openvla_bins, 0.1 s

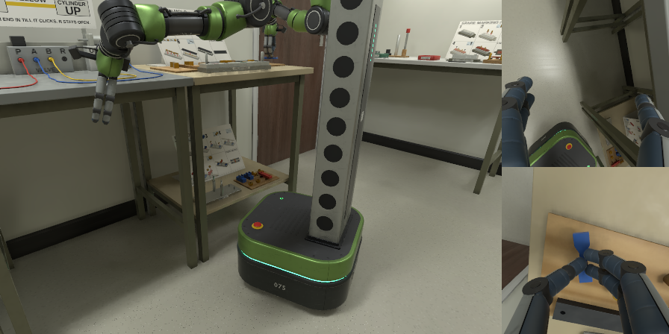R 101 -578 1559, 0 92 40, -45 35 -82, 0, tips 0 -7 145, 12 7 146, -12 6 147. L -383 -165 778, -42 77 48, -35 -63 69, 126, tips 0 75 145, 12 -74 147, -12 -74 147. Base. Camera 974, 1 -92 -39

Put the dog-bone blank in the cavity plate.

122 124 114 138 118 132 0 128 128 128 128 128 128 128 128 128 128 128 128 128 128 128 255 128 128 128 128 128 128 128 128 128 128 128 128
